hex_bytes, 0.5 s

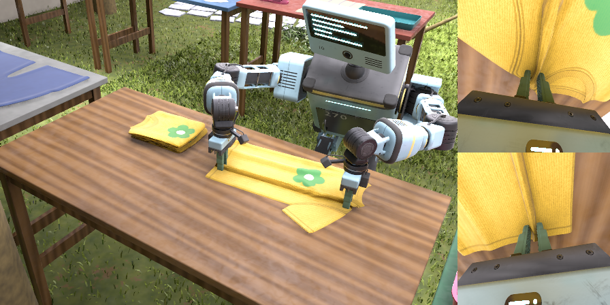R 0 866 1266, 0 100 0, -43 0 -90, 14. L 382 866 1082, 0 100 -1, 43 1 90, 15. Base. Camera 881, 1 54 84, 100 -3 0

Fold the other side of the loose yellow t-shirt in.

8057B78007FF8087FDF7E7FE84A7F87F3811803F8E800800800
